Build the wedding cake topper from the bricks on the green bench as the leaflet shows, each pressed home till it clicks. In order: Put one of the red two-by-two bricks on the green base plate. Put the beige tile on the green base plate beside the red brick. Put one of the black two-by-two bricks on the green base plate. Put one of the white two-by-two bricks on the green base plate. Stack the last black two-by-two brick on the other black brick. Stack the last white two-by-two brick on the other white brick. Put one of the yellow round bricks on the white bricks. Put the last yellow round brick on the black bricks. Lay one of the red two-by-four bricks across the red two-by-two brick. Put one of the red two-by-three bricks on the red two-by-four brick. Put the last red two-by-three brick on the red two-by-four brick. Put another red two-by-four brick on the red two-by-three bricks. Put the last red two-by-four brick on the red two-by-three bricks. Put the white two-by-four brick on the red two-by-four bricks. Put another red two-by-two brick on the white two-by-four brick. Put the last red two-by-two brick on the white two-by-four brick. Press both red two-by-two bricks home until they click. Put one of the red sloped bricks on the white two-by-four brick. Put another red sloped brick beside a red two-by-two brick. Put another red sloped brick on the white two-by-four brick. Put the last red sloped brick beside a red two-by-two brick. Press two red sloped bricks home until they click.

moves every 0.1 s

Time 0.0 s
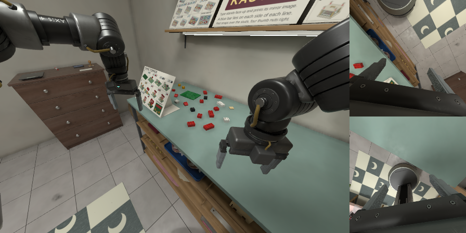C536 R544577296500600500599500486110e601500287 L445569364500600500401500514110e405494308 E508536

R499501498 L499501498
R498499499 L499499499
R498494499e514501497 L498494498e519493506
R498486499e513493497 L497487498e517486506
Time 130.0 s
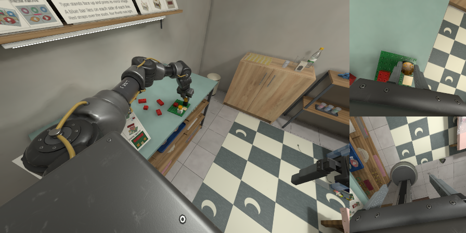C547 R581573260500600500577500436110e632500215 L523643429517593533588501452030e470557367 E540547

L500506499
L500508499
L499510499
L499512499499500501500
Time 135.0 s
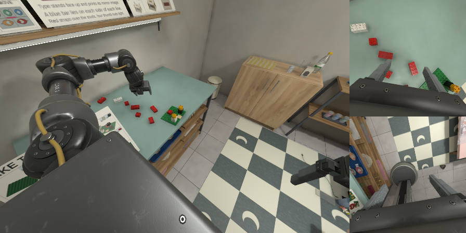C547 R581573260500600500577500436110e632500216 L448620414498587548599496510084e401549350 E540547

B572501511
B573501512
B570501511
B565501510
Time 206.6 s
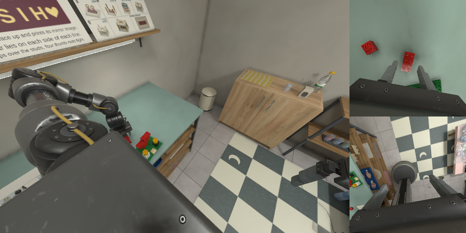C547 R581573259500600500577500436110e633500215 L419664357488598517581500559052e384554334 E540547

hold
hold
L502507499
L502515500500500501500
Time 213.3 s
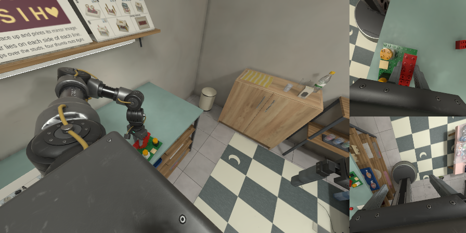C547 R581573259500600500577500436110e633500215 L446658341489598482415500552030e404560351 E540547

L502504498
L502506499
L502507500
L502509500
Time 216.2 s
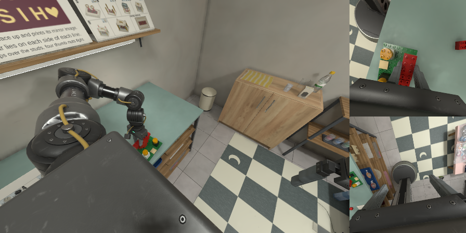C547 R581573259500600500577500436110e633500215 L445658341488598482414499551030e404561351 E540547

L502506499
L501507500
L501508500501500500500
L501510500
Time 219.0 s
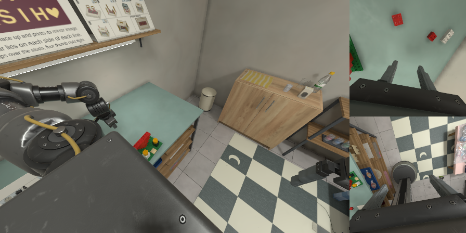C547 R581574259500600500577500436110e633500215 L402642367482593532427465559052e372549313 E540547

L486492515511501508500
L494494511507500506500
L499497505504500503500
hold
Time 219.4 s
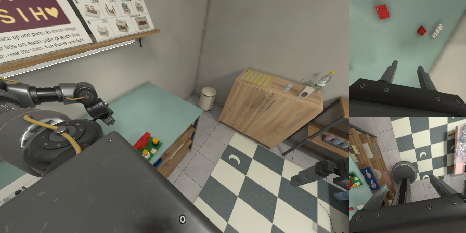C547 R581574259500600500577500436110e633500215 L398639371476588541430455556052e370549311 E540547

hold
hold
hold
L504500499
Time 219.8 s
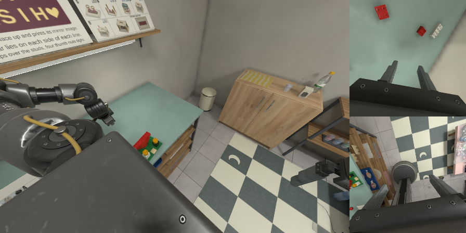C547 R581574259500600500577500436110e633500215 L398640371476588541430455556052e370549311 E540547

hold
L504500500
hold
hold
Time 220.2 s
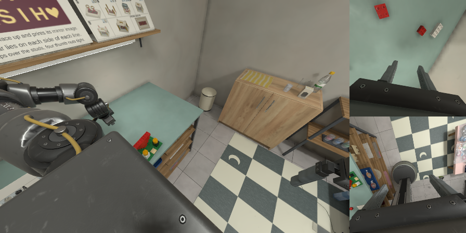C547 R581574259500600500577500436110e633500215 L398640371476588541430455556052e371549312 E540547

hold
R502503499e487495520 L503502498e499506498
R502509499e487501520 L503508498e499512498
R502518499e487510521 L503517498e499519498
R502525500e488516522 L503524498e500523499
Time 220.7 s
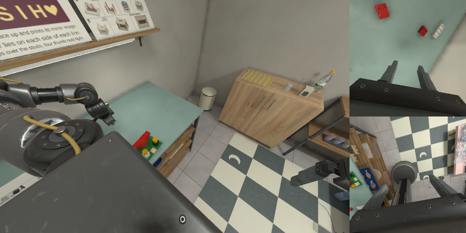C547 R581574259500600500577500436110e633500215 L398640371476588541430455556052e371549312 E540547

R502529500e488518523 L503527499e500525500
R502526500e487516521 L503524499e500524499
R501524499e487515520 L503522498e499525498
R501523499e487515520 L502522497e499525498
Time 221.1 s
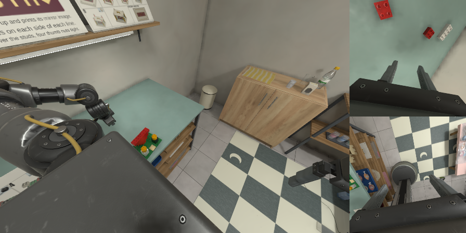C547 R581575259500600500577500436110e633502216 L398641371476588541430455556052e371550312 E540547

R501523498e487515519 L502522498e499525498
R502517499e486512516 L502516499e498524497
R502509500 Le497516496
L503501498
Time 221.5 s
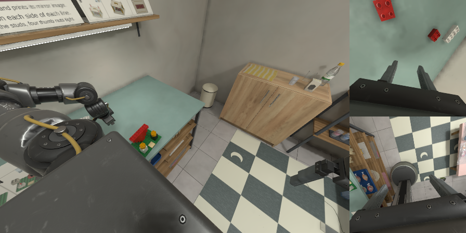C547 R581573259500600500577500436110e632500215 L398639371476588541430455556052e370549311 E540547

hold
hold
hold
hold
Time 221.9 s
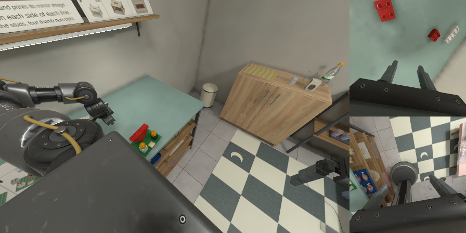C547 R581573259500600500577500436110e632500215 L398639371476588541430455556052e370549311 E540547

L497501510499499501500
L489502523499499502500
L477504539499499502500
R502501500 L468505546498498502500
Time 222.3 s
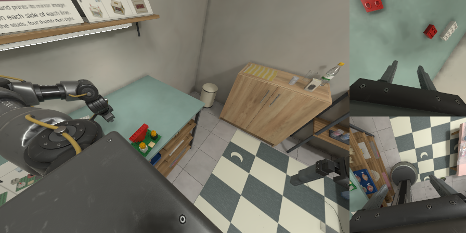C547 R581573259500600500577500436110e632500215 L393640380474588540431454556052e371549314 E540547

L456506546496497502500
L450506539493497501500
L445504531489499501500
L445500526486502501500
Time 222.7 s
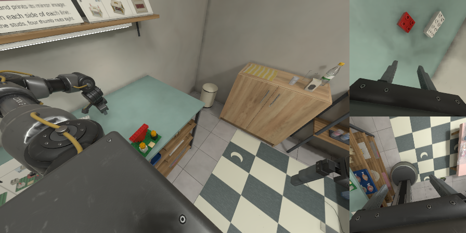C547 R581573259500600500577500436110e632500215 L373643396471591531430458558052e376550322 E540547

L457495516482507501500
L471491507478512501500
L480490494478514500500
L480492479481512497500
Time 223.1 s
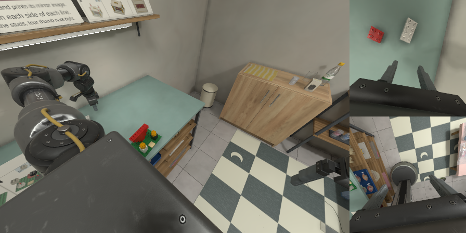C547 R581573259500600500577500436110e632500215 L358640401474596509440476576052e385552335 E540547

L476495465483508495500
L476498459485505494500e534515532
L480504463489503494500e540524534
L484505472492503496500e542533534
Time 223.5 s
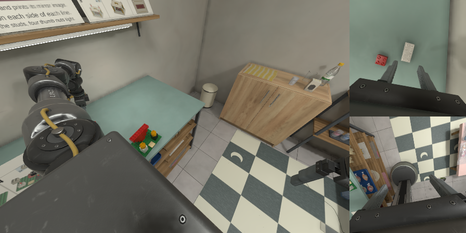C547 R581573260500600500577500436110e633500216 L347640390482598492446497584052e393555343 E540547

L492508479e529532522
L501509483498501501500e508520504
Le498510497
hold
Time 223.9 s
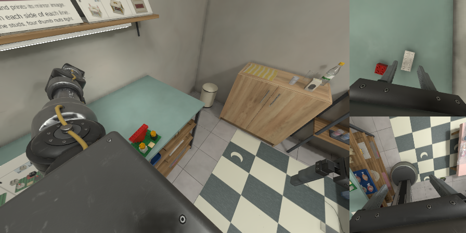C547 R581573259500600500577500436110e632500215 L343644386483598486448503585052e398560346 E540547

hold
L507498492
hold
hold
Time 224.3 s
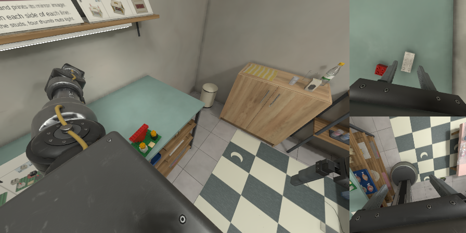C547 R581573259500600500577500436110e632500215 L342644386483598487448503585052e398560347 E540547

hold
hold
hold
L507498490
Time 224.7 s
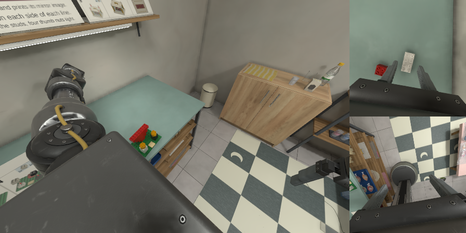C547 R581573259500600500577500436110e633500215 L342644386483598487448503585052e398560347 E540547

L507497489
hold
hold
hold
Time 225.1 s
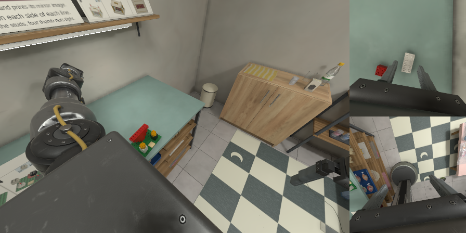C547 R581573259500600500577500436110e633500215 L342644386483598487448503585052e397560346 E540547

hold
L508506492503500501500
L507514493504500501500
L505519492
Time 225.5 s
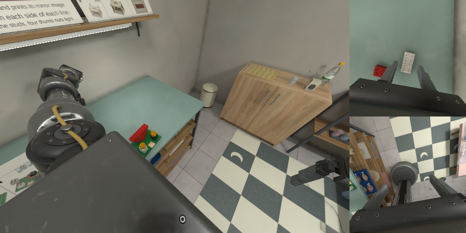C547 R581573259500600500577500436110e632500215 L342647386482598489448500585052e394558343 E540547

L504520492502500501500
L505516493
L506511493
L506505493
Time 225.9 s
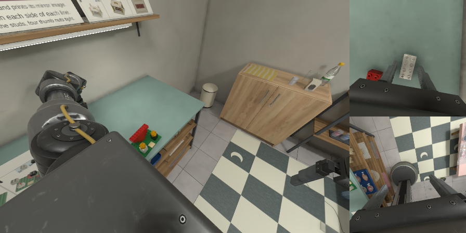C547 R581573259500600500577500436110e632500215 L341654386482598490449499586052e394561343 E540547

L506501493
hold
hold
hold
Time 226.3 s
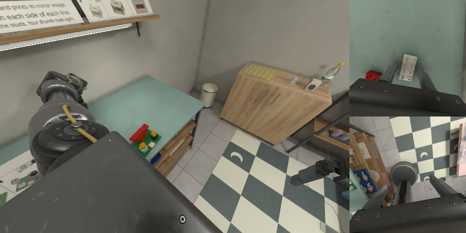C547 R581573259500600500577500436110e632500215 L342656386482598490449499586052e394562343 E540547

L506497493501499500460
L505497492501499500460
L506497492501500501460
L506497493501500501460
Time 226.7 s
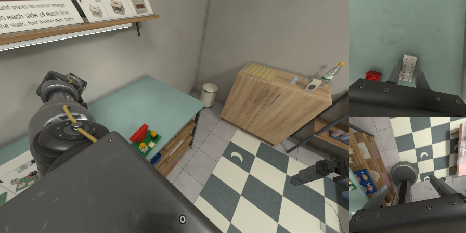C547 R581573259500600500577500436110e632500215 L341656386482598490449499586031e394561343 E540547

hold
hold
hold
hold
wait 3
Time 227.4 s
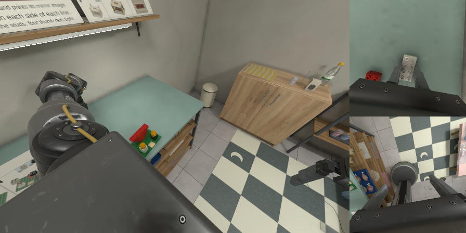C547 R581573259500600500577500436110e632500215 L341656386482598490449499586030e393561343 E540547

hold
L506497494
hold
L506498494
hold
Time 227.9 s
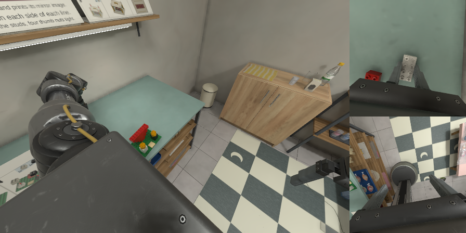C547 R581573259500600500577500436110e632500215 L341656386482598490449499586030e394562343 E540547

hold
hold
L508489494
L512479495501499500500
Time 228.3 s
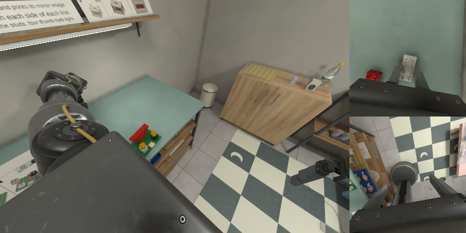C547 R581573259500600500577500436110e633500215 L342654386482598490449499586030e394561343 E540547

L526468497502500498500
L543465500503502496500
L557473505503506494500
L562487508503509494500
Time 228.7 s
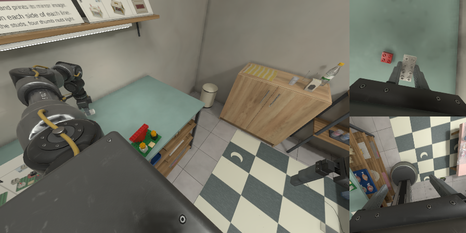C547 R581573260500600500577500436110e633500216 L357642391486599496454497589030e386553336 E540547

L567500514501517493500
L567503520500525493500
L565503524499534494500
L563501526499541496500
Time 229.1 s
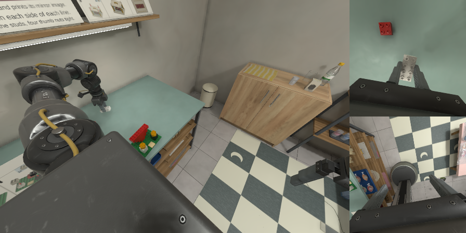C547 R581573259500600500577500436110e632500215 L381643400494600500490499599030e388553338 E540547

L563499524499545498500
L564498522500547498500
L565498518502545498500
L566497514503544498500
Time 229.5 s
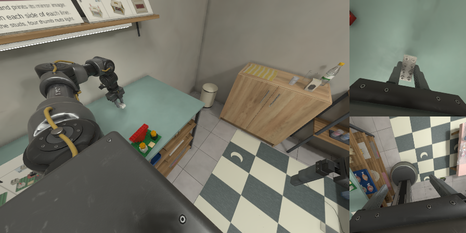C547 R581573259500600500577500436110e632500215 L406642409497600505551497586030e397553346 E540547

L566496509504542499500e522499518
L566496507504541500500
L567494505504540500500
L567493504504538500500
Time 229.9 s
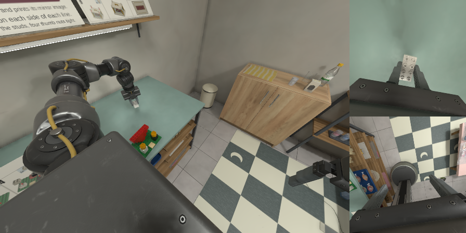C547 R581575259500600500577500436110e633501216 L431641413501599510589494545030e404554352 E540547

L566489503505536500500
L566487502505536501500
Re488494519 L564484500505534502500e530494516
L565482500504533502500
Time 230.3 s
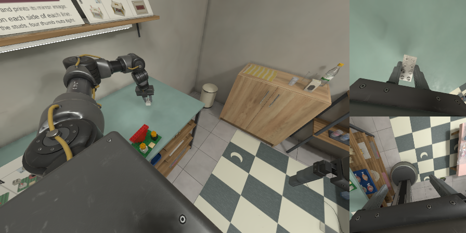C547 R581574259500600500577500436110e633501216 L457636414506599516600494498030e414552358 E540547

L565479500504532502500
L562480499504530503500
L554482498504526502500
L543486498503521502500
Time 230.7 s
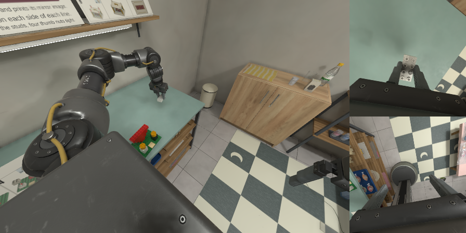C547 R581574259500600500577500436110e633501216 L479628415509598518591499459030e428548363 E540547

L530490498502514501500
L521494498501509501500
L511498498501505500500
hold
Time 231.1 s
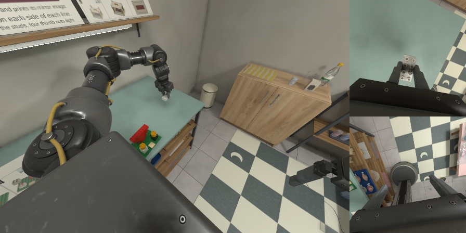C547 R581574259500600500577500436110e633501216 L486625415510598519586501448030e434546365 E540547

L501500499500500500500
L500500498
hold
B497500500
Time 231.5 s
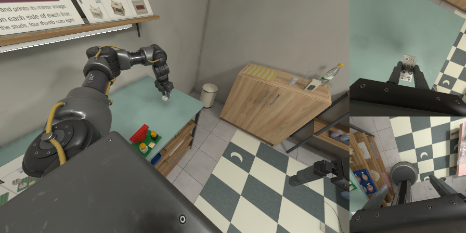C547 R581574259500600500577500436110e633501216 L486625415510598519586501449030e434546365 E540547

B489500499
B477500499
B465500501
B454500503
